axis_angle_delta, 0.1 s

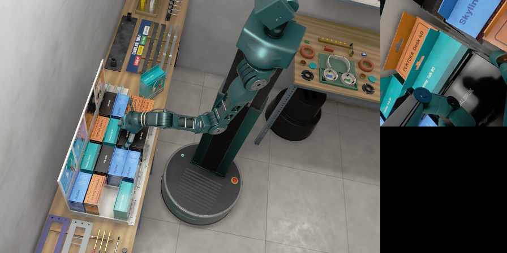R 340 -420 167, 14 -51 -85, -23 82 -53, 110, tips 0 27 100, 70 40 153, -71 41 152. Base. Camera 1040 0 1594, -52 -9 -85, -41 90 15

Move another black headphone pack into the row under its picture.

position: 0.0 0.0 2.0; gripper: 10.9; thumb: 0.0 0.0 0.0; index: 0.1 0.0 0.0; middle: 0.1 0.0 0.1
base: 0.0 0.0 0.0
